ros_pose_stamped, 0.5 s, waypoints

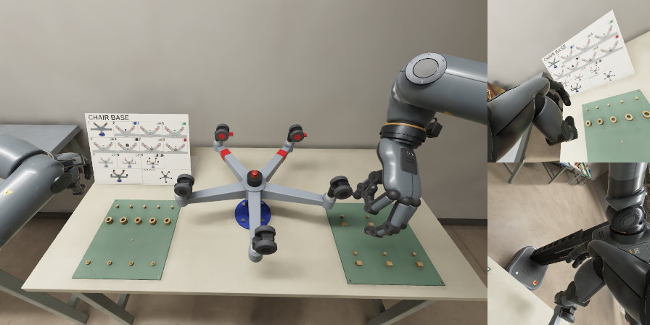R 332 -294 361, 7 35 -94, -98 17 0, 64, tips 17 6 124, 27 87 125, 6 87 125, -13 40 67. L 602 347 261, 1 0 -100, -98 -17 -1, 10, tips 18 -28 108, 26 -65 109, 6 -43 75, -13 -41 67. Base. Head -10 43. Camera 131 -15 716, 72 -13 -68, -17 -98 0
right_pose: {position: {x: 0.3315, y: -0.2935, z: 0.3606}, orientation: {x: -0.632, y: 0.754, z: 0.114, w: 0.139}}
right_gripper: {position: 0.0643}
right_thumb: {thumb_x: 0.0166, thumb_y: 0.0062, thumb_z: 0.1236}
right_index: {index_x: 0.0272, index_y: 0.0871, index_z: 0.1247}
right_middle: {middle_x: 0.0056, middle_y: 0.0870, middle_z: 0.1248}
right_ring: {ring_x: -0.0131, ring_y: 0.0404, ring_z: 0.0667}
left_pose: {position: {x: 0.6021, y: 0.3472, z: 0.2611}, orientation: {x: -0.766, y: 0.643, z: -0.004, w: 0.002}}
left_gripper: {position: 0.0103}
left_thumb: {thumb_x: 0.0176, thumb_y: -0.0276, thumb_z: 0.1076}
left_index: {index_x: 0.0256, index_y: -0.0654, index_z: 0.1087}
left_middle: {middle_x: 0.0056, middle_y: -0.0433, middle_z: 0.0747}
left_ring: {ring_x: -0.0131, ring_y: -0.0406, ring_z: 0.0669}
base: {forward: 0.0000, left: 0.0000, turn_left: 0.000}
head: {pan: -0.175, tilt: 0.751}

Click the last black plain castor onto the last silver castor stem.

right_pose: {position: {x: 0.3238, y: -0.3368, z: 0.3646}, orientation: {x: -0.635, y: 0.753, z: 0.110, w: 0.132}}
right_gripper: {position: 0.0642}
right_thumb: {thumb_x: 0.0167, thumb_y: 0.0056, thumb_z: 0.1235}
right_index: {index_x: 0.0275, index_y: 0.0878, index_z: 0.1246}
right_middle: {middle_x: 0.0056, middle_y: 0.0868, middle_z: 0.1248}
right_ring: {ring_x: -0.0132, ring_y: 0.0405, ring_z: 0.0662}
left_pose: {position: {x: 0.6029, y: 0.3479, z: 0.2602}, orientation: {x: -0.762, y: 0.648, z: -0.003, w: 0.001}}
left_gripper: {position: 0.0115}
left_thumb: {thumb_x: 0.0177, thumb_y: -0.0270, thumb_z: 0.1076}
left_index: {index_x: 0.0258, index_y: -0.0655, index_z: 0.1087}
left_middle: {middle_x: 0.0056, middle_y: -0.0433, middle_z: 0.0748}
left_ring: {ring_x: -0.0134, ring_y: -0.0408, ring_z: 0.0661}
base: {forward: 0.0000, left: -0.0001, turn_left: 0.001}
head: {pan: -0.169, tilt: 0.751}
